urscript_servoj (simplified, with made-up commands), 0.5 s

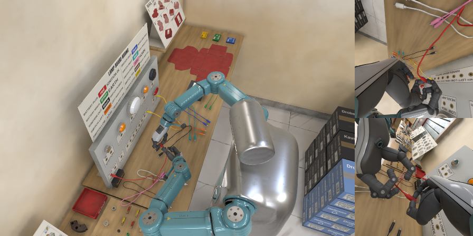R joints 91 46 -96 104 86 -45 -1, 486 -115 179, 0 0 -100, 50 87 0, 0, tips 18 36 106, 19 56 107, 7 45 63. L joints 79 22 -104 119 2 -44 -51, 445 -97 211, 87 -49 2, 33 63 71, 13, tips 17 -27 106, 17 -66 108, 7 -43 74. Torso joints 355. Base. Camera 154 583 1329, 20 -61 -77, -95 -32 0
right: servoj([1.5841, 0.7984, -1.6715, 1.8234, 1.4997, -0.7866, -0.0253])
right: rq_move(255)
right: set_thumb([0.018, 0.036, 0.106])
right: set_index([0.019, 0.056, 0.107])
right: set_middle([0.007, 0.045, 0.063])
left: servoj([1.3855, 0.3803, -1.8133, 2.0739, 0.0387, -0.7684, -0.8847])
left: rq_move(222)
left: set_thumb([0.017, -0.027, 0.106])
left: set_index([0.017, -0.066, 0.108])
left: set_middle([0.007, -0.043, 0.074])
set_torso([0.355])
set_base([0.000, 0.000, 0.0000])

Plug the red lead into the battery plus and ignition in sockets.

right: set_thumb([0.020, 0.048, 0.100])
right: set_index([0.022, 0.043, 0.097])
right: set_middle([0.007, 0.044, 0.063])
left: servoj([1.3082, 0.3137, -1.7910, 1.8865, -0.0667, -0.6826, -0.8709])
left: set_index([0.017, -0.067, 0.108])
left: set_middle([0.007, -0.044, 0.074])
set_base([0.000, 0.000, 0.0001])
